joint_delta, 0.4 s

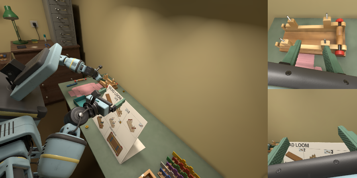R joints 34 95 34 133 65 -38 -130, 505 -313 383, 93 35 -7, 35 -94 -3, 110. L joints 146 35 -120 89 -124 64 60, 728 288 123, 71 30 -64, 5 -93 -38, 50. Torso joints 300. Base. Camera 247 -760 770, 55 63 -55, 80 -59 11

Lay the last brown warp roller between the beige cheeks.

R501502501500500499502500 L518712531654472466464500 B500500500
